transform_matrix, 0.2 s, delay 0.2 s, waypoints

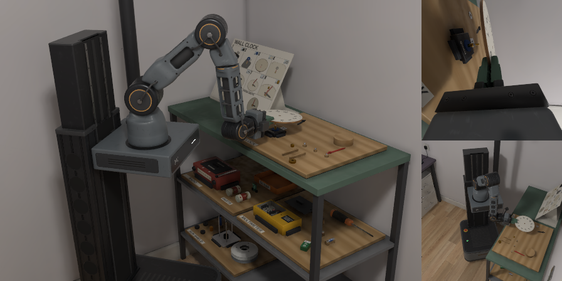R 432 230 100, 41 91 -11, 5 9 99, 4. Base. Camera 793 -1488 765, -30 87 -39, 95 31 -4
matrix: -0.912 0.055 0.407 0.432 0.411 0.093 0.907 0.230 0.012 0.994 -0.107 0.100; gripper: 0.004
base: 0.000 0.000 0.000

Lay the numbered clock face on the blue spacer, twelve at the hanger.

matrix: -0.930 0.046 0.364 0.418 0.367 0.088 0.926 0.226 0.011 0.995 -0.099 0.095; gripper: 0.000
